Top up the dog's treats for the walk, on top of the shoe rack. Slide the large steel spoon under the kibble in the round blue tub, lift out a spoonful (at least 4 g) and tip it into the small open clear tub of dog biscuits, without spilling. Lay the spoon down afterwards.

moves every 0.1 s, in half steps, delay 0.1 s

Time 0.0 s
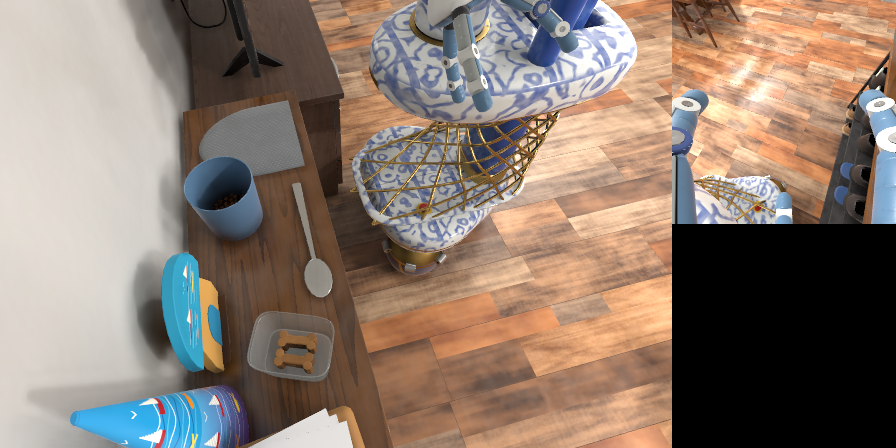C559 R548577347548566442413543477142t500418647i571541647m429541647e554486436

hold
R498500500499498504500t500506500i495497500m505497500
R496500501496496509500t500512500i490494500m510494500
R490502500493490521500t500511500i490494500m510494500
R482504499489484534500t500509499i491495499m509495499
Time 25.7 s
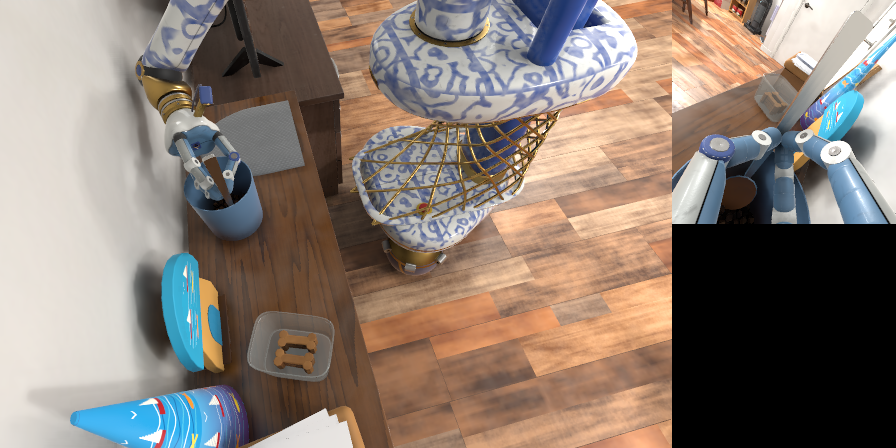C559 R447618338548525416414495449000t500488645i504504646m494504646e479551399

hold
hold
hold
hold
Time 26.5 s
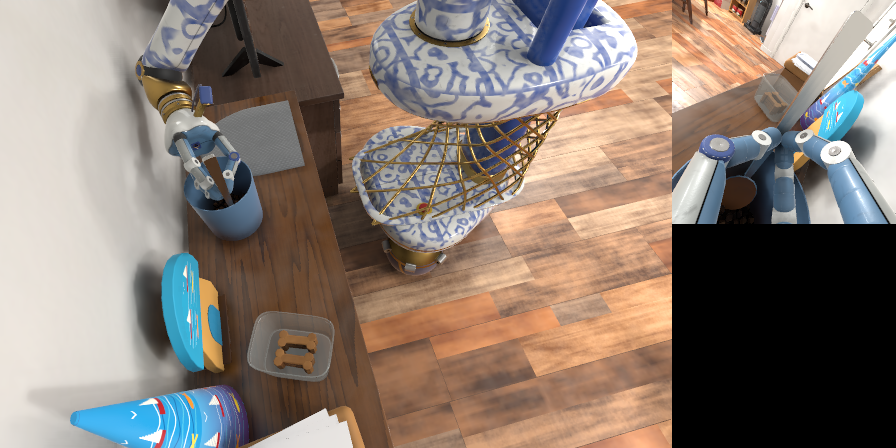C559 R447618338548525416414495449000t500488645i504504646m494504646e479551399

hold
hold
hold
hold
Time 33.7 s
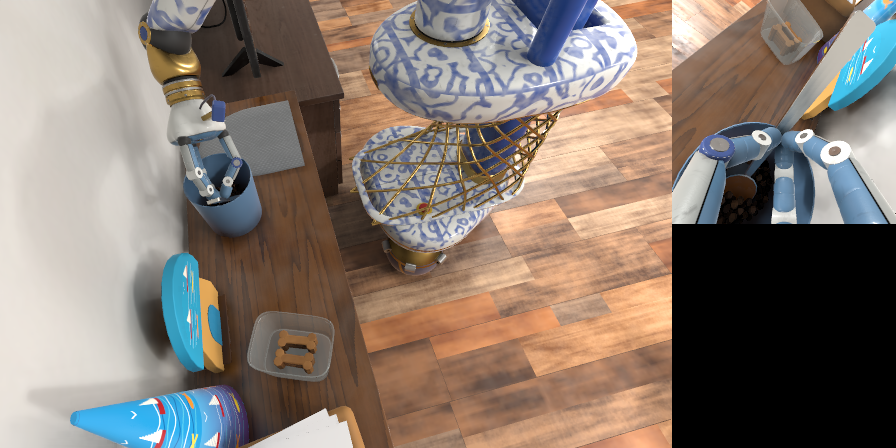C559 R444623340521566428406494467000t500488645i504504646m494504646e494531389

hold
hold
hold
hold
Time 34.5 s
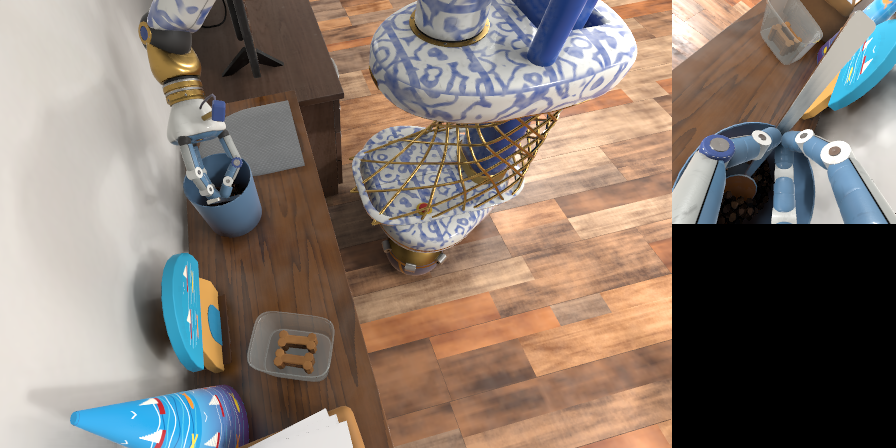C559 R444623340521566428406494467000t500488645i504504646m494504646e494531389

hold
hold
R498498500504500501500
R499496498506500501500
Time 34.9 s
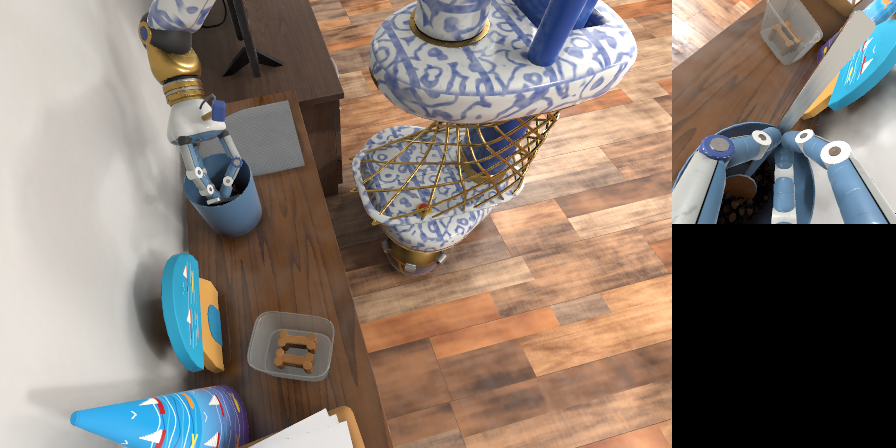C559 R444623340521567429406494467000t500488645i504504646m494504646e494531388

R499496498508500502500
R499494496509500504500
R501490494511500505500
R504486493512500503500
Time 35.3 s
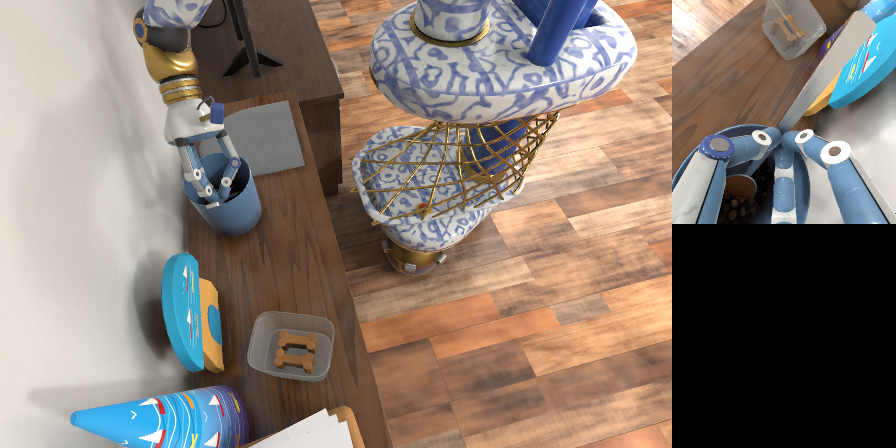C559 R444622339520572433406494466000t500488645i504504646m494504646e497529387

R504488491514500503500
R505488487515498506500
R505486487517498506500
R503488486517500506500
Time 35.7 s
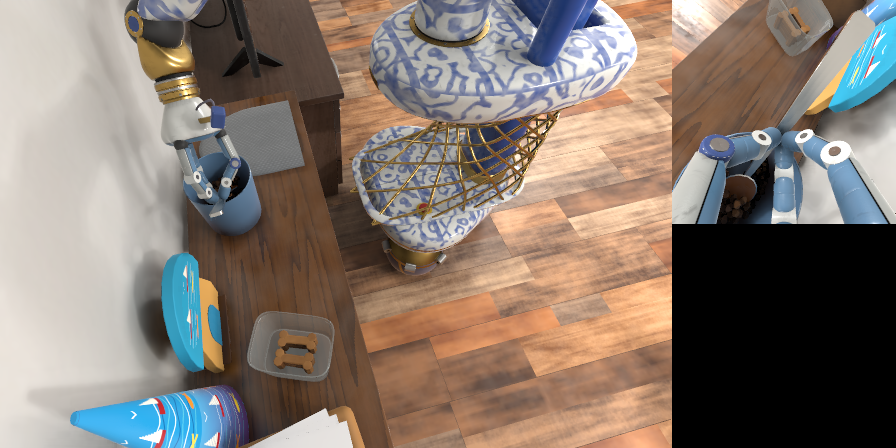C559 R445619337517579442406495465000t500488645i504504646m494504646e502526384

R504490484517500506500
R506490485519500507500
R506492485521500507500
R506494485521500507500
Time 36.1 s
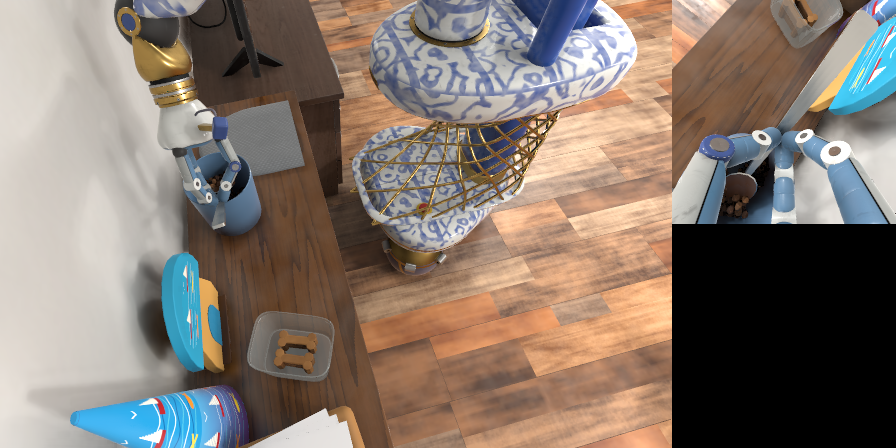C559 R446618334513587453407495464000t500488645i504504646m494504646e508525379

R503496486521500507500
R505498487521500507500
R505500487520500509500
R505500487518500509500
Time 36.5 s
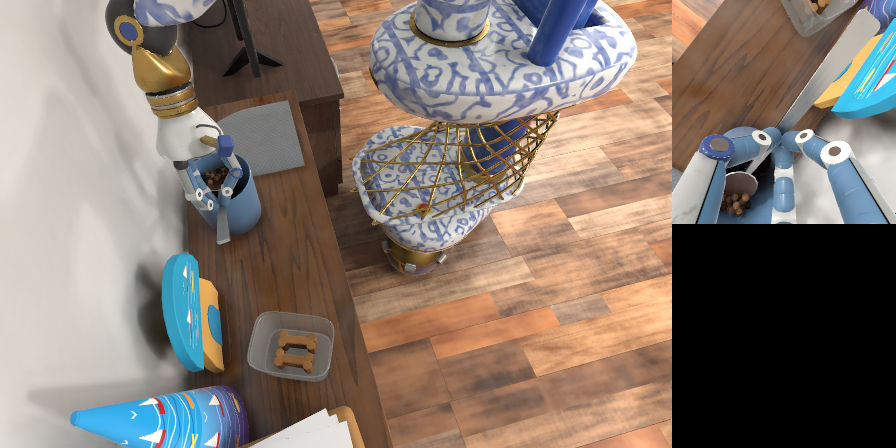C559 R447618331508594467407495464000t500488645i504504646m494504646e513526374

R503500488519500507500e521518472
R502502490519500507500e519522472
R504504491517500506500
R503502495515500506500
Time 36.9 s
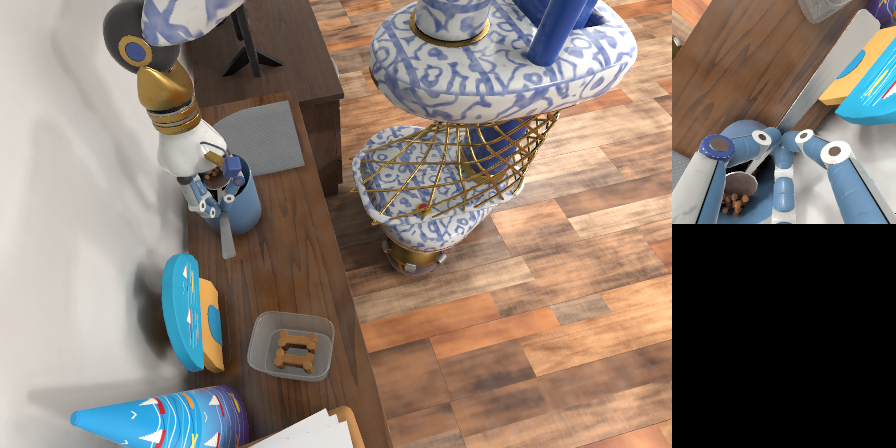C559 R448618329503598479407495463000t500488645i504504646m494504646e518530369

R501502496512500503500
R501502496508500502500
hold
hold
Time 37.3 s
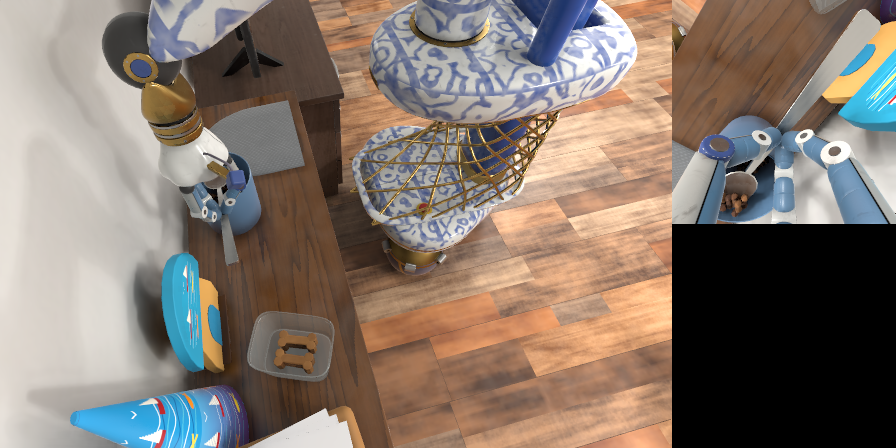C559 R448619329501599485407496463000t500488645i504504646m494504646e519532367

hold
hold
hold
hold
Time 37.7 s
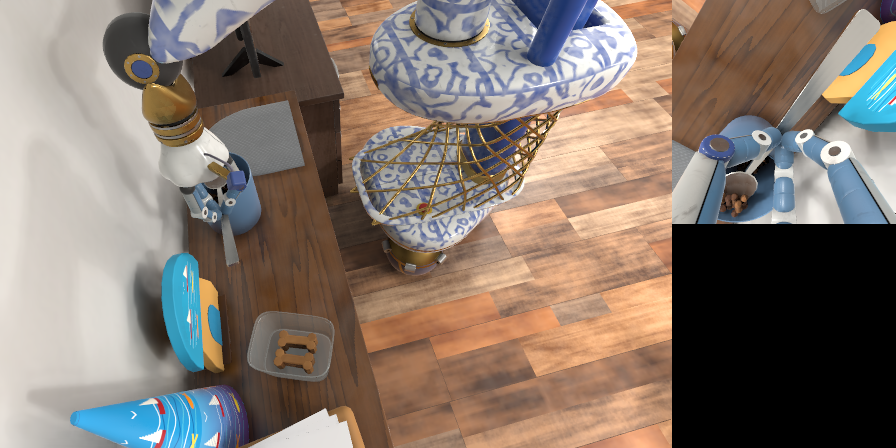C559 R448619329501599485407496463000t500488645i504504646m494504646e519532367

hold
R502500499503500503500
R502502499507500504500
R502504499509500504500
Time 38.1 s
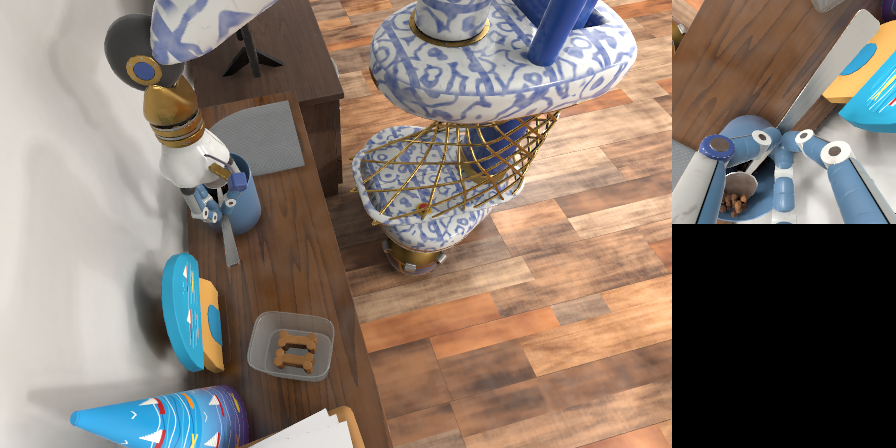C559 R448619329500599488407495463000t500488645i504504646m494504646e520533366

R501504496509500504500
R501502496508500502500
R500502498508498502500
R501502496508500502500
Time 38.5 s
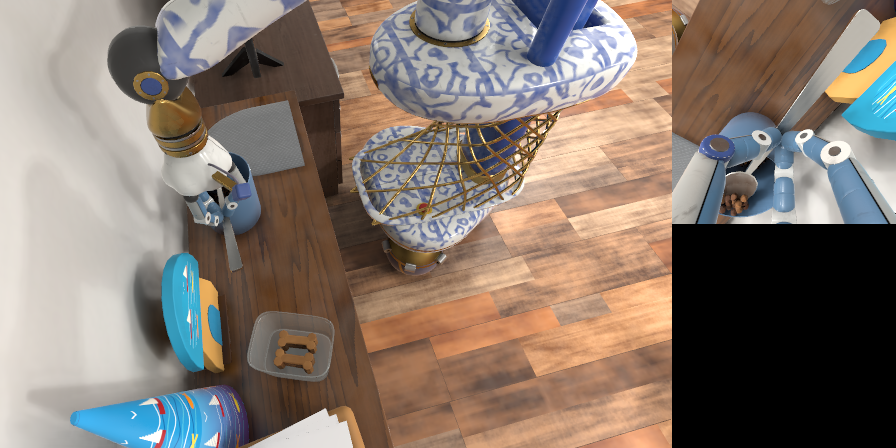C559 R448620328498600494407495462000t500488645i504504646m494504646e521535364

R504500493507500504500
R504500493507500504500
R504502493508500502500
R502502492510500502500
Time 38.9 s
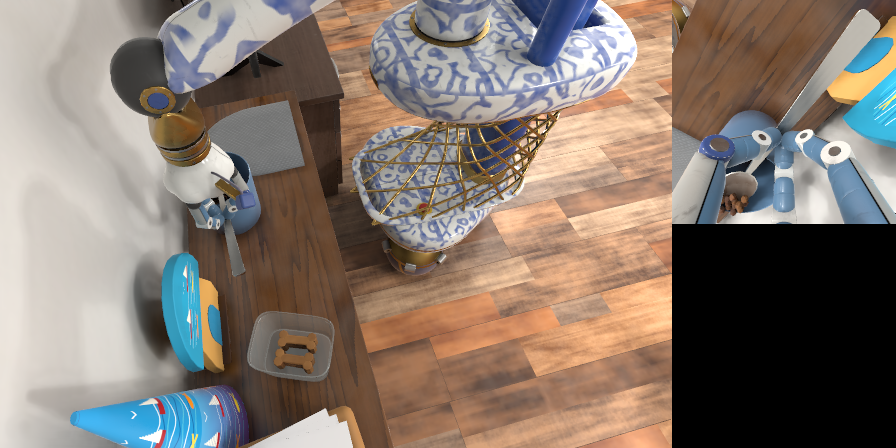C559 R449620327496600500407496462000t500488645i504504646m494504646e522538363

R502502490511500505500
R505504489511500505500
R505506489513500505500
R504508491515500506500
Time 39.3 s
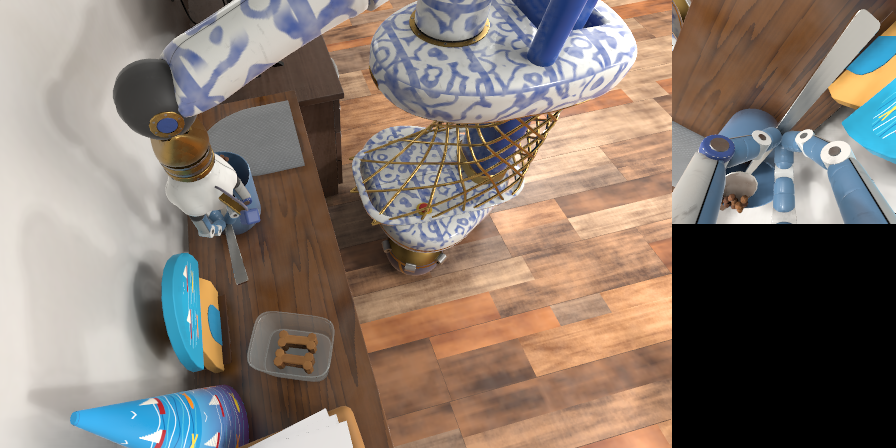C559 R450621325492599508408496462000t500488645i504504646m494504646e523542360

R502506490517500506500
R502498492512500503500
R501488496
R500486498
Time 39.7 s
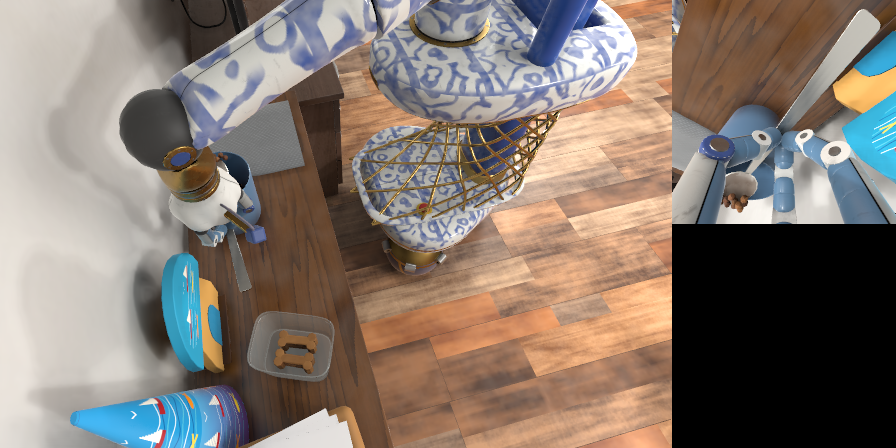C559 R450621323489598516408496462000t500488645i504504646m494504646e522547359

R502488499
hold
R500498500
hold
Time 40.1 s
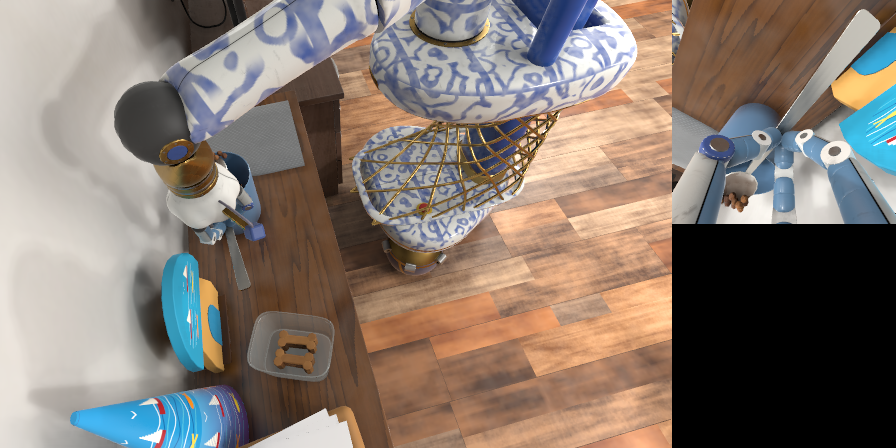C559 R450620323489598516408496462000t500488645i504504646m494504646e523546359

hold
hold
hold
hold
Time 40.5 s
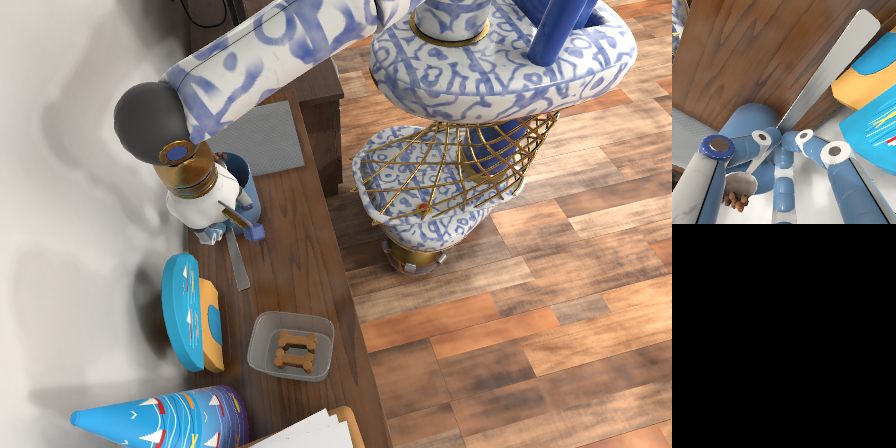C559 R450620323489598516408496462000t500488645i504504646m494504646e522546359

hold
R505502497504498501500
R510504494505494503500
R520502486503490503500
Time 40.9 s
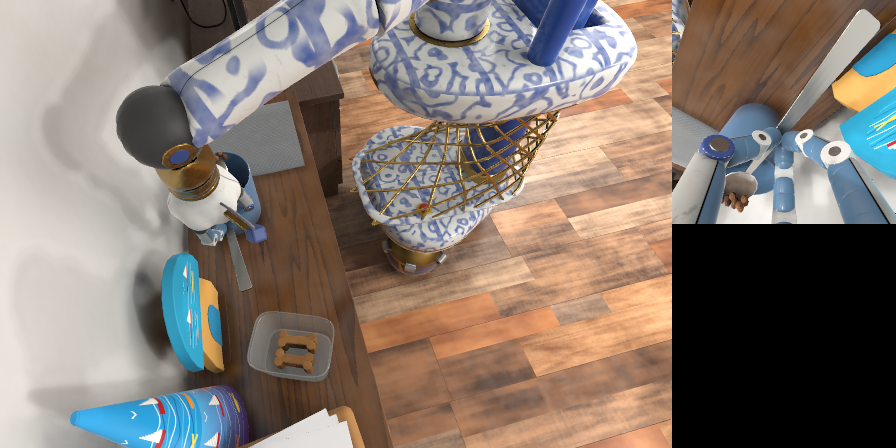C559 R451621322488598518408496460000t500488645i504504646m494504646e524547358

R527498482502486500500
R539498475502482500500
R547498470502476500500
R554496466500472498500e546490489
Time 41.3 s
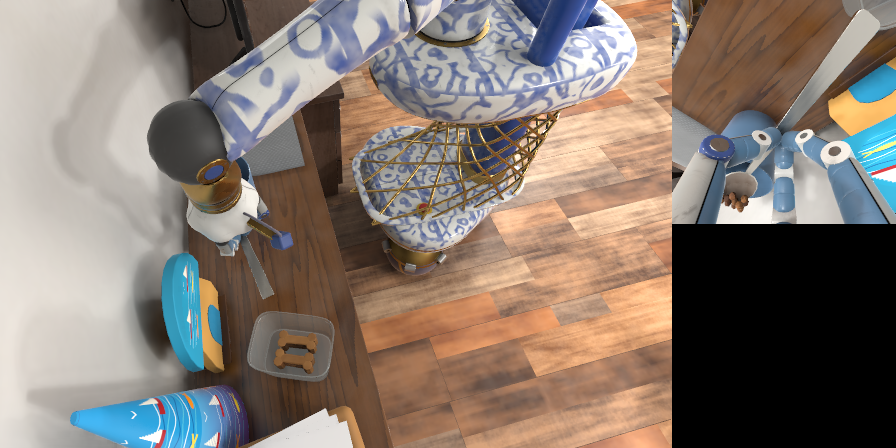C559 R459620317485597517415496448000t500488645i504504646m494504646e531545357

R559494463500470498500
R559496463500470498500
R558496465500470500500
R558498465500470500500
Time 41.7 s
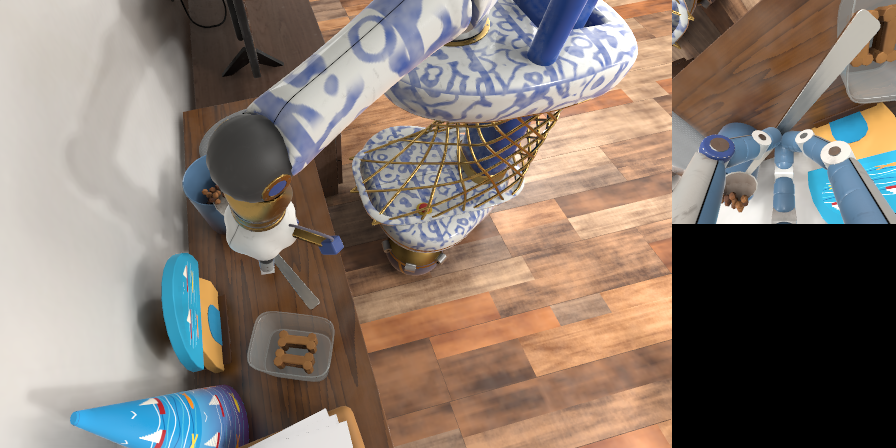C559 R472620309482598513429497430000t500488645i504504646m494504646e541542355

R558500465500470498500
R554502466500470498500
R554504466500470500500
R552506466500470500500
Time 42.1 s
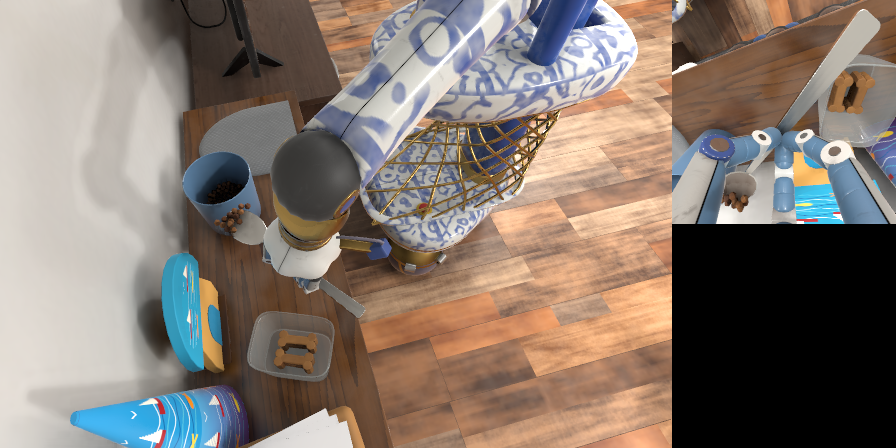C559 R484620302480598509447497415000t500488645i504504646m494504646e548540355

R552510466500470500500
R550514465500470498500
R549514463499470498500e521510497
R550514459497470495500e517510498
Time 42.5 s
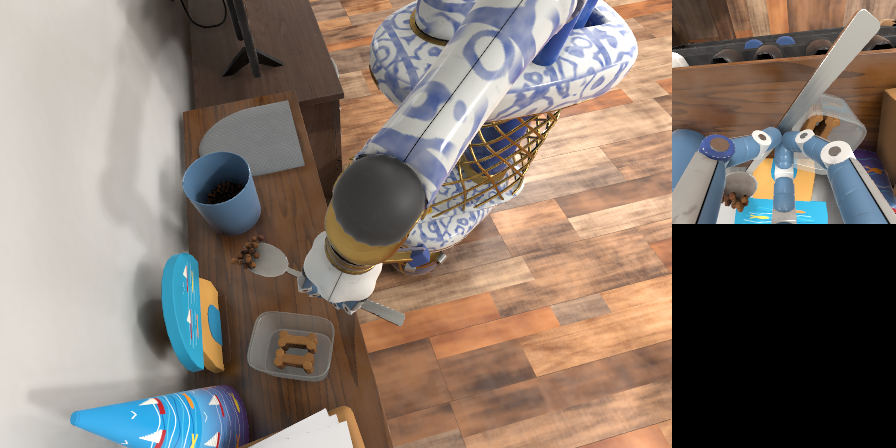C559 R495623294479598504468497405000t500488645i504504646m494504646e553541355

R550512457496470493500e509508498
R544508457494474492500
R537508458493478494500
R530504462495484497500
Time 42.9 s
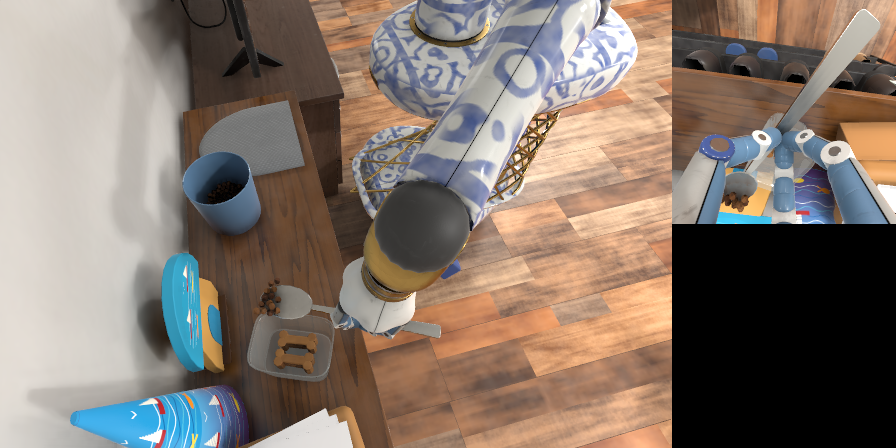C559 R505626284484599497487495401000t500488645i504504646m494504646e554543354

R522502468499488498500
R514502477502494500500
R508504485504498501500
R504502493
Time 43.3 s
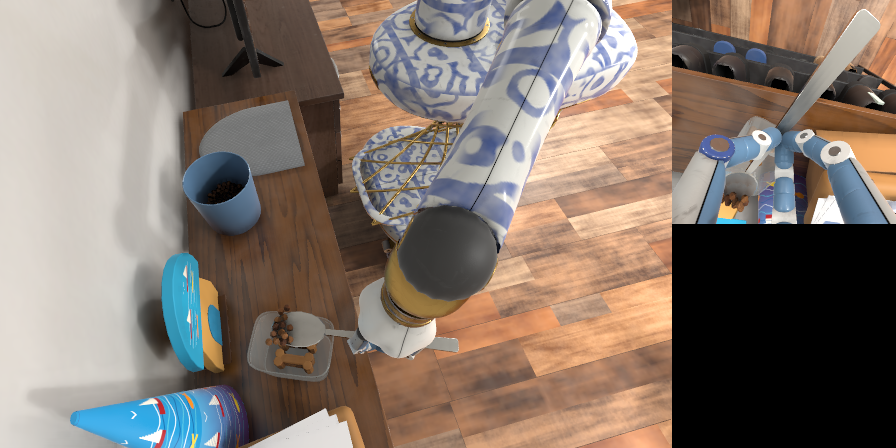C559 R509626279484599498493496400000t500488645i504504646m494504646e552548353

hold
R500500502500500500500
hold
R500498500
R500500498499500498500
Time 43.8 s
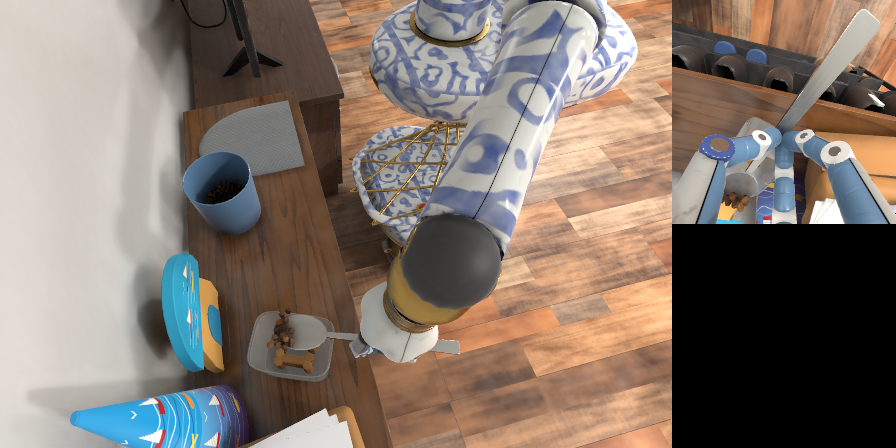C559 R509626279484599498493497400000t500488645i504504646m494504646e552549352

R501504496500500494500
R502502490499500487500
R504500483498502483500
R500498484497504481500
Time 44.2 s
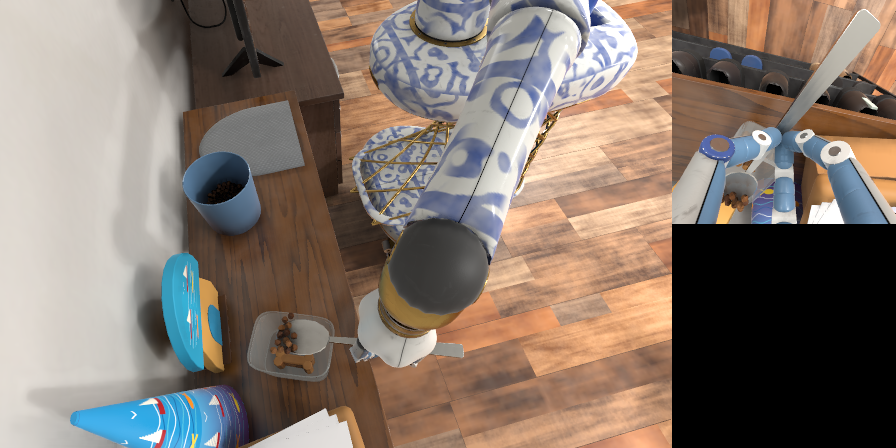C559 R510627276494600497491496400000t500488645i504504646m494504646e546552352

R497498489495504480500
R493496494495504480500
R493494496495504480500
R492492498495506480500
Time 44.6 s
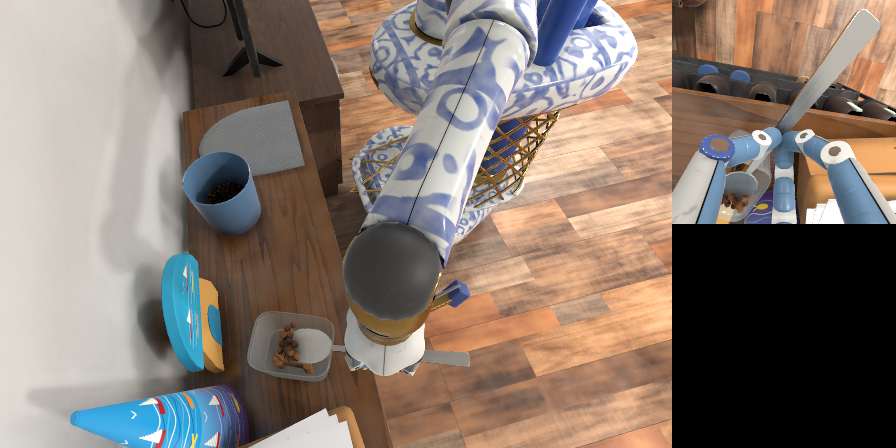C559 R509626275507600494488495401000t500488645i504504646m494504646e537555352

R490490498492506482500
R490488500492504482500
R489488501490504481500
R489488503490504481500
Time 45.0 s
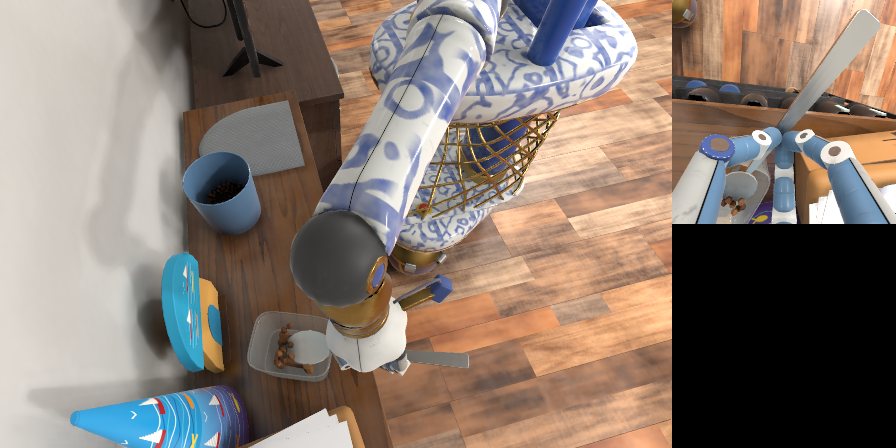C559 R507624274521597488484491402000t500488645i504504646m494504646e531555354

R489486503490502481500
R488484505490500481500
R488482505492500482500
R488480505492500482500
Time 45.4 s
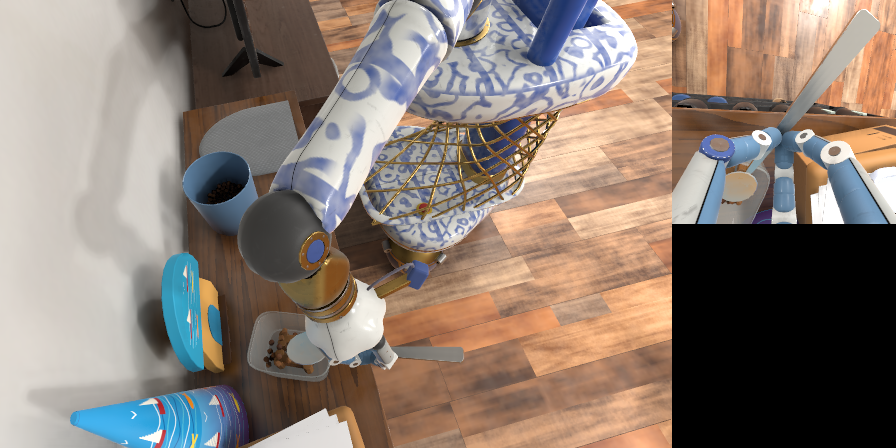C559 R505621275534592481481487403000t500488645i504504646m494504646e525553356

R486482505492500482500
R488486505495500486500
R493490504496500491500
R498494501
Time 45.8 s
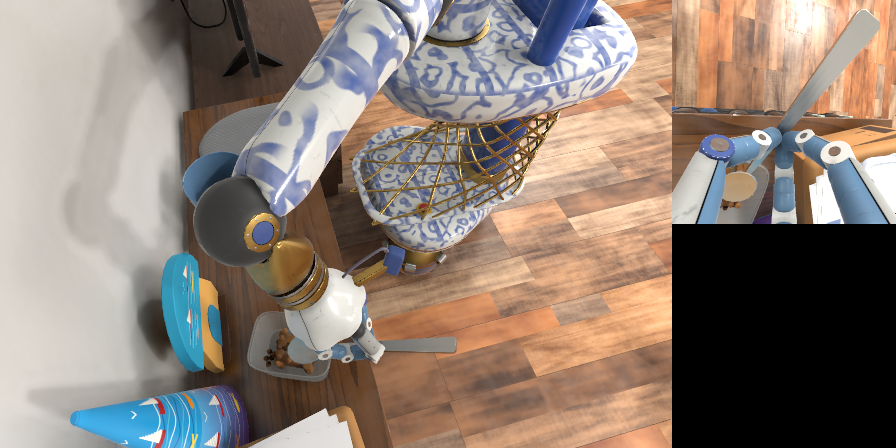C559 R503618276543587478480485403000t500488645i504504646m494504646e519555358

hold
hold
hold
R500484500503500505500
R500470502503500511500
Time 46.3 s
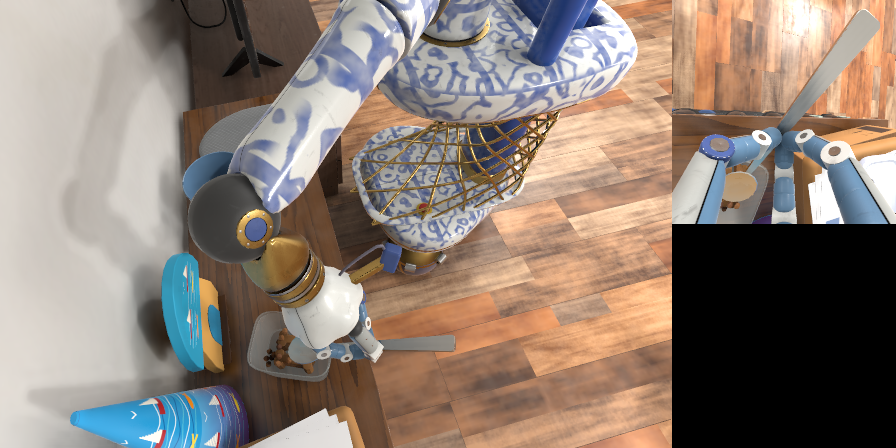C559 R503617276543587478480485403000t500488645i503504646m494504646e519554358

R497458514503494519500
R493454527501486527500
R491466535499478529500e554426505
R488480538498472526500
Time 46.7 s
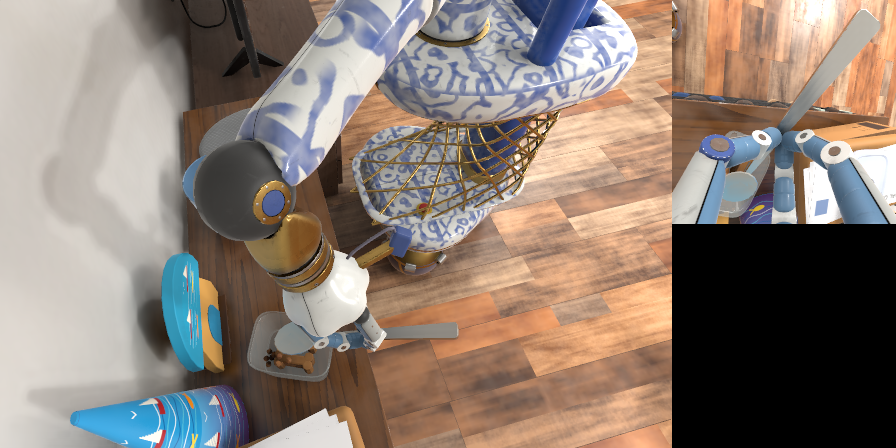C559 R502609280530593481489483402000t500488645i504504646m494504646e528540359

R486492540498470524500
R487496542499468522500
R488498540499468518500
R488498540499468518500
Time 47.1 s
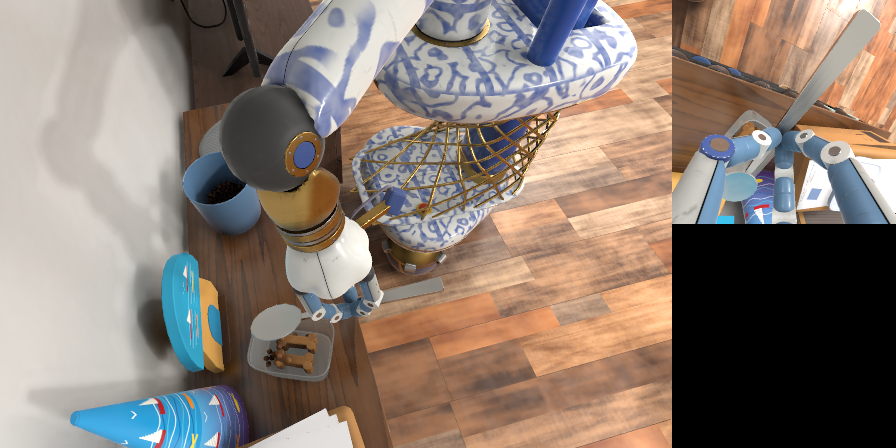C559 R499608288519597483514481403000t500488645i503504646m494504646e535529363

R485498542500466516500
R487498542500464516500
R486498540500466515500
R488498540501466513500
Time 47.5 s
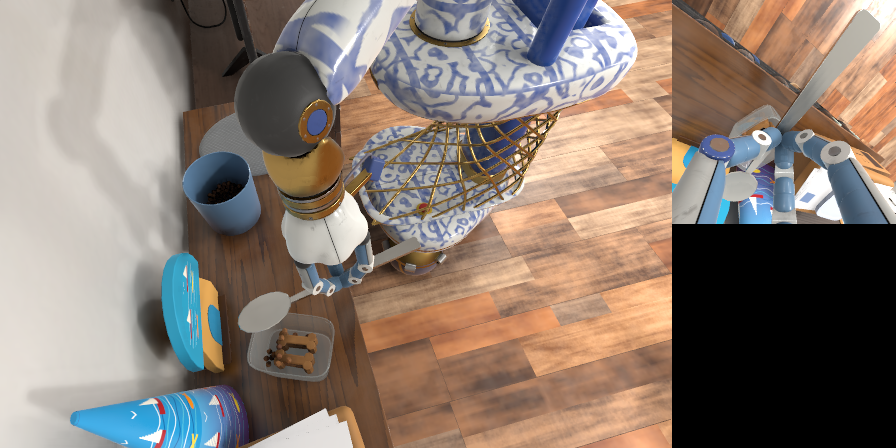C559 R495608297511598486541483410000t500488645i503504646m494504646e538522367

R485498542499464512500
R485498542499464512500e510474519
R485498542501464511500
R486498540502464509500
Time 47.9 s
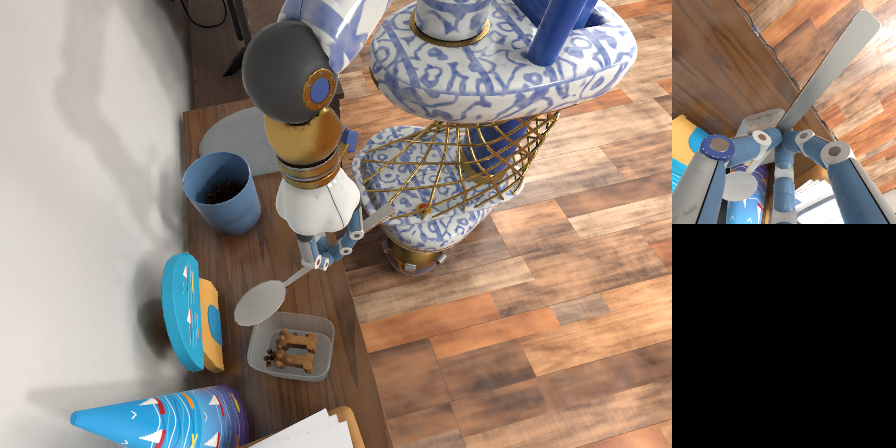C559 R492608306505599487565487425000t500488645i503504646m494504646e539516371

R485498542500464506500
R485498542499464506500
R485498542499464506500
R486498540499464504500
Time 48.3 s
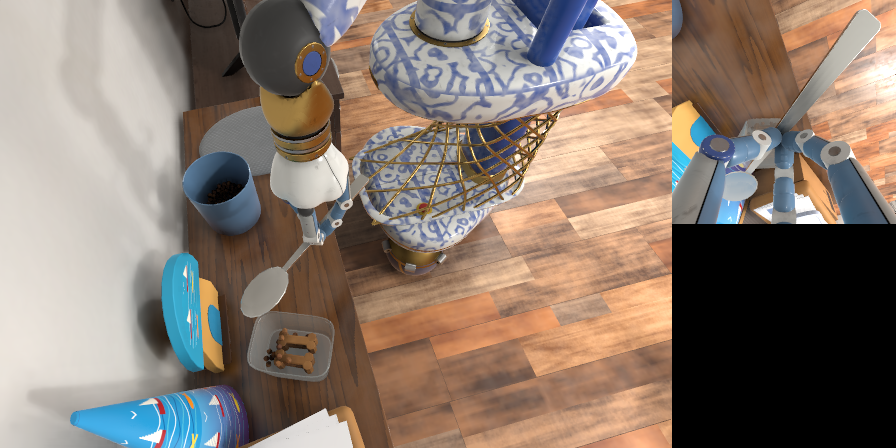C559 R488607315503599488583490446000t500488645i503504646m494504646e536511377

R486498540501464504500
R485500542501464504500
R485506542499464504500e491486518
R485512542499464504500
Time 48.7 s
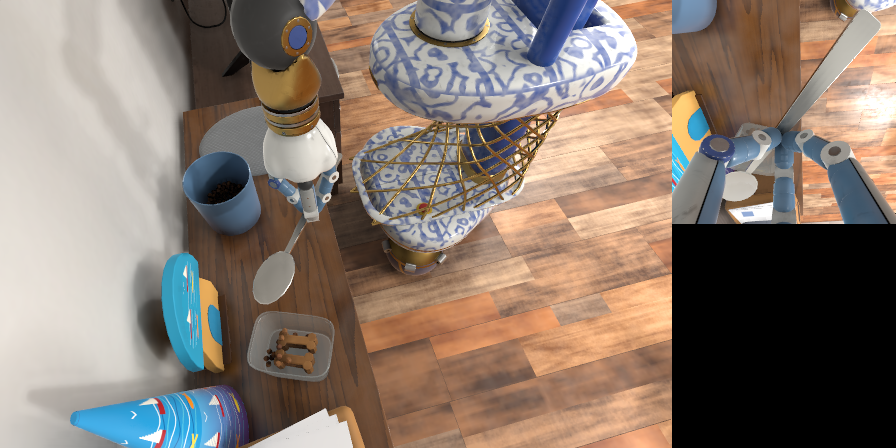C559 R485608324503599488595493471000t500488645i503504646m494504646e534507382

R485520542499464504500
R485528542499464504500
R485540542499462506500
R486554540499464506500
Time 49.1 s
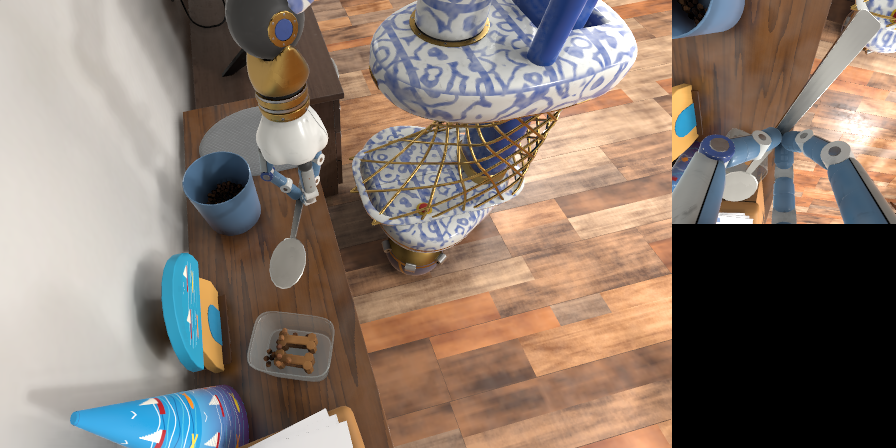C559 R482613333503599488600496498000t500488645i503504646m494504646e529506385

R489572536499468504500
R490586532500472502500
R495594521500482502500e437536497
R500596510e430544499
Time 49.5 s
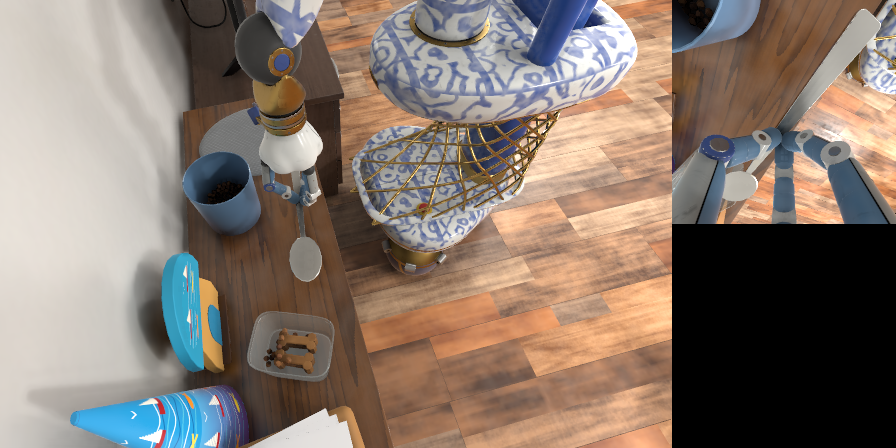C559 R479630340503599489598499521000t500488645i503504646m494504646e518512384

R501584502e440544499
R502566499e453540499
R502546499e465530501
R502532500498500500500
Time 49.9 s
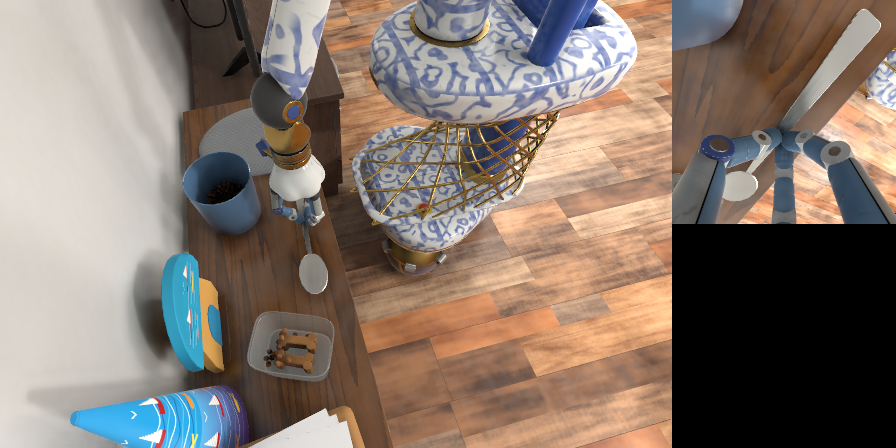C559 R479649341503599489597499523000t500488645i503504646m494504646e508521383

R500520500
R500510500
R500504500
hold
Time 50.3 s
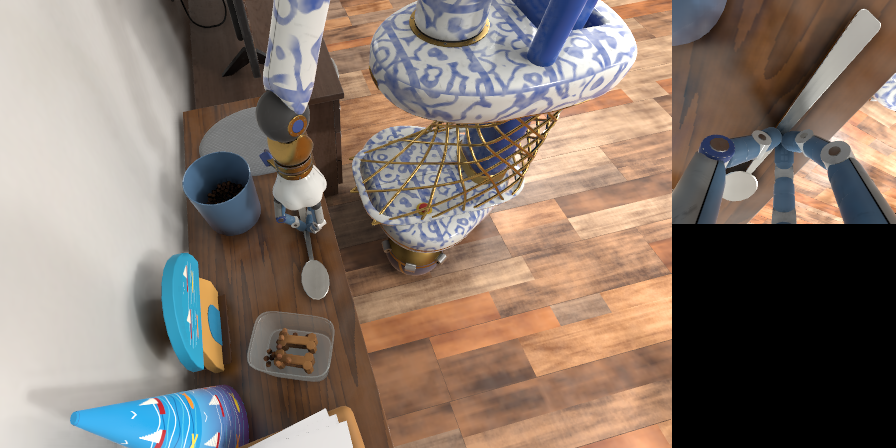C559 R479652341503599489597499523000t500488645i503504646m494504646e506523383

hold
Rt500522485i468482468m533484469
hold
R500496500t500494503i509506501m494506501
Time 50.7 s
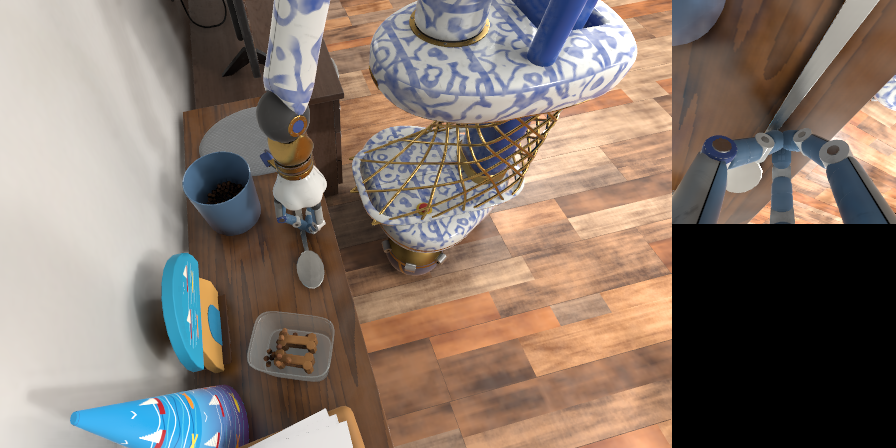C559 R479652341503599489597499523000t500492643i504502645m494501645e506523383

R500484500t500488503i513508501m489509501
R500466502t500483503i518511501m484511501
R501438504498500501500t500481501i518511501m482511501
R504416507497500503500t500486501i514508501m486509501
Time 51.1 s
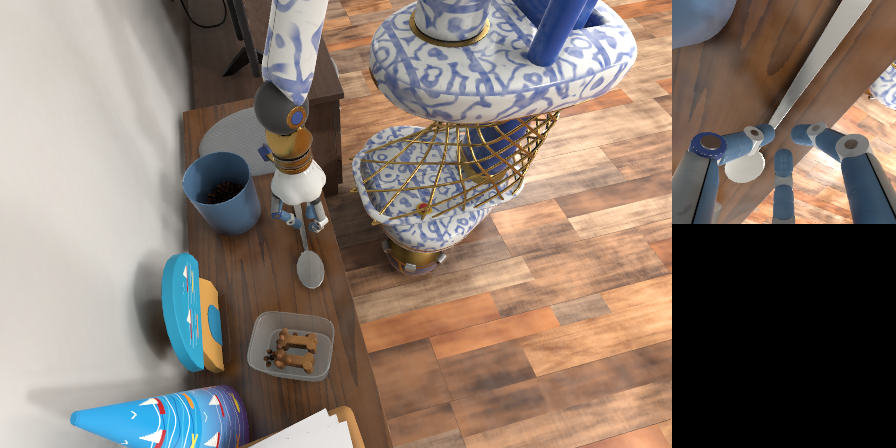C559 R479644341503599488597500523031t500475647i520511646m480511646e508517386

R510406511491500510500
R515410516485502519500
R516420518480502524500i502501500
R517432521480502524500
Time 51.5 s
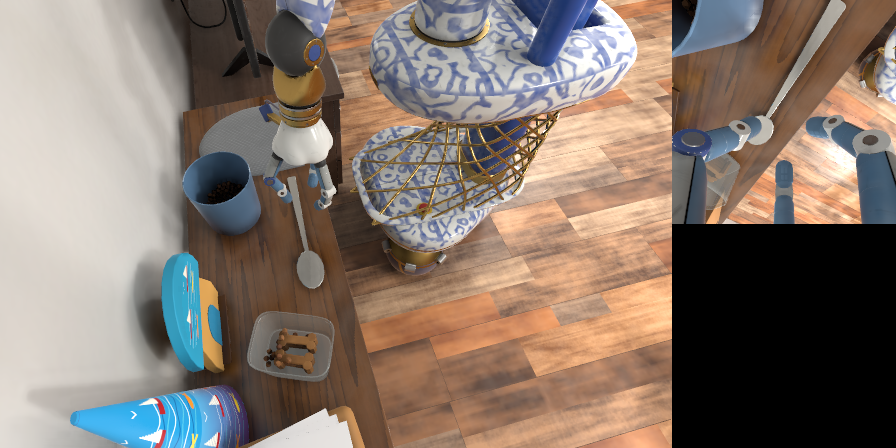C559 R482625344490597477597515521048t500468647i528516647m472517647e520502398

R519438523479502526500
R522440526479502526500
R529438534480502524500
R530440536482500522500
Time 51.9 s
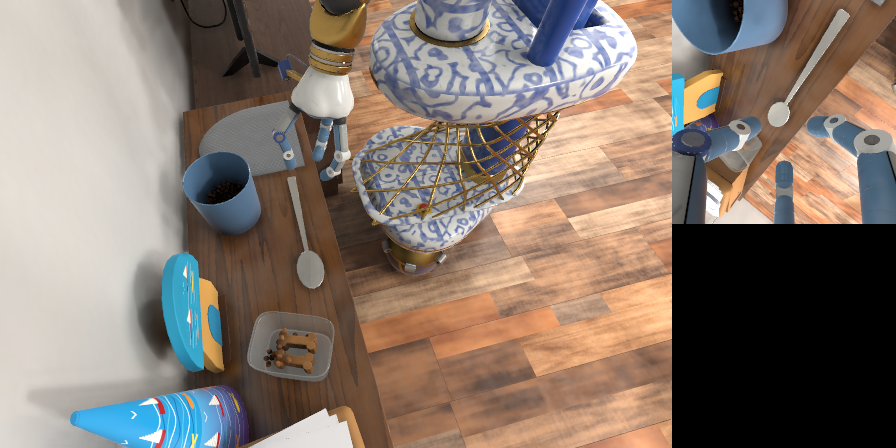C559 R487609351470587460591538514049t500467647i528516647m472517647e534491412

R525456531488500514500
R516474520
R506490510500500500500
hold
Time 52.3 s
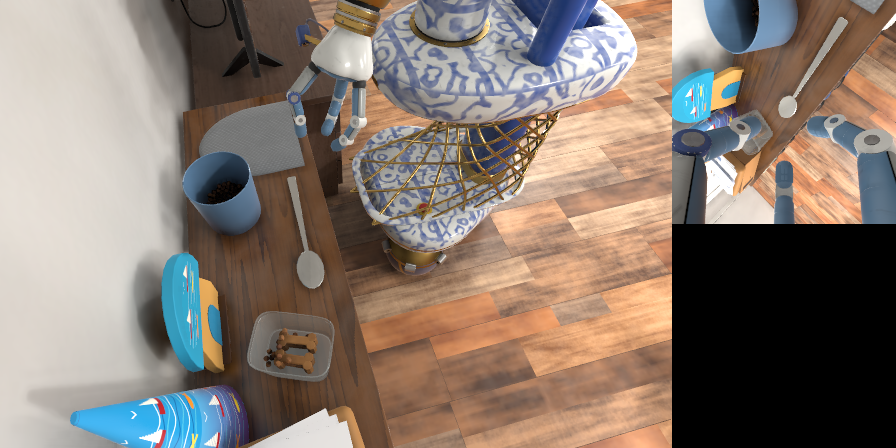C559 R490604355466584457590543513049t500467647i528516647m472517647e542488420

R500500500500500500500
hold
hold
hold
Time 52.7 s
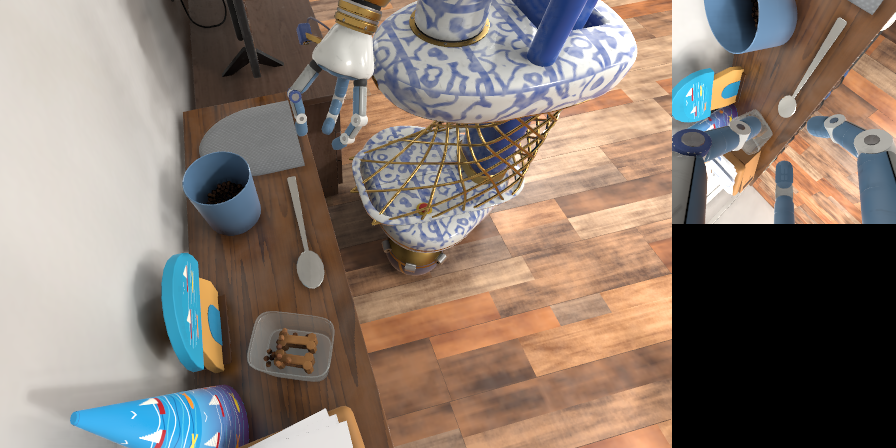C559 R490604355466584457590543513049t500467647i528516647m472517647e542488420

hold
hold
hold
hold
